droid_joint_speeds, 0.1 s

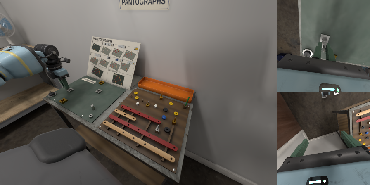R joints 153 48 -87 120 -59 101 -104, 384 -198 228, 0 0 -100, 0 100 0, 110. L joints 134 91 -98 71 -91 94 -14, 379 715 46, -1 -1 -100, 9 -100 0, 15. Torso joints 329. Base. Head 34 39. Camera 210 48 414, 64 44 -63, 56 -83 0

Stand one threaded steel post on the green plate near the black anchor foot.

[0.00, 0.00, 0.00, 0.00, 0.00, 0.00, 0.00, 0.00, -0.09, -0.12, -0.05, -0.14, 0.06, -0.13, -0.02, 1.00, 0.000, 0.000, 0.000, 0.00, 0.00, 0.00]
